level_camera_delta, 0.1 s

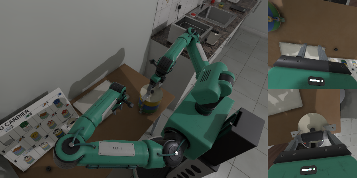R 204 783 672, -10 99 8, 68 1 73, 100. L -36 850 502, -1 100 0, -68 -1 -74, 41. Base. Camera 1034, 6 78 63, 100 -8 0

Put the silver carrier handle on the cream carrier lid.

R501504500500500500490 L500500500 B500500500
